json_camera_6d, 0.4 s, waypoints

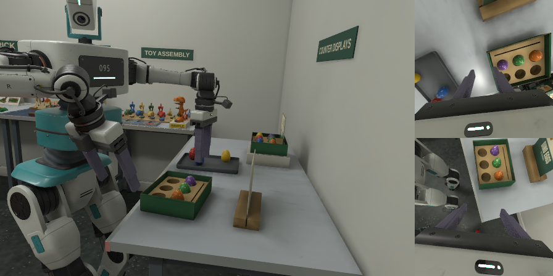R -219 102 708, 17 80 57, 86 16 -48, 100. L -18 65 1019, -6 97 23, -39 19 -90, 54. Base. Camera 1200, 5 -97 -24
{"right": {"position": [-0.219, 0.102, 0.708], "rotation": [0.476, -0.574, 0.667, 0.864, 0.162, -0.477], "gripper": 0.100}, "left": {"position": [-0.018, 0.065, 1.019], "rotation": [0.920, 0.140, -0.367, -0.389, 0.191, -0.901], "gripper": 0.054}, "base": [0.000, 0.000, 0.000]}

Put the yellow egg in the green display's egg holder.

{"right": {"position": [-0.219, 0.102, 0.708], "rotation": [0.476, -0.573, 0.668, 0.864, 0.162, -0.477], "gripper": 0.100}, "left": {"position": [0.032, 0.036, 1.152], "rotation": [0.946, 0.123, -0.299, -0.319, 0.206, -0.925], "gripper": 0.053}, "base": [0.000, 0.000, 0.000]}
